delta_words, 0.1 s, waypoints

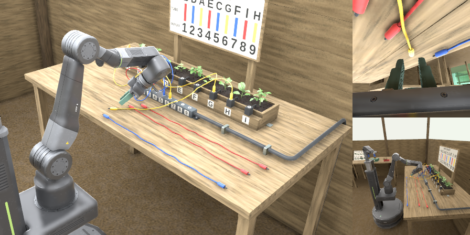R -203 816 1551, -70 71 2, -3 0 -100, 23. Base. Camera 866, 2 50 87, 100 -4 0

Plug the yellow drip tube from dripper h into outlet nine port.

R left 34 down 32 away 2 B500500500
